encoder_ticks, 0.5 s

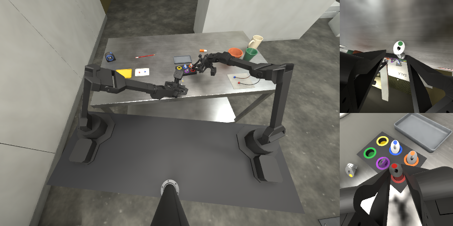R joints 27 38 74 44 35 107, 585 -109 52, 35 63 -69, 92 -38 11, 21. L joints 66 35 90 -75 38 103, 405 -14 36, 77 -27 -57, 33 94 0, 40. Camera -142 6 638, 48 4 -88, 9 -100 0
2356,2484,2893,2553,2448,3268,21,2804,2444,3067,1191,2485,3218,40

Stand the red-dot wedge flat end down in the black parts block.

2352,2487,2912,2575,2440,3238,16,2790,2477,3050,1167,2473,3245,40
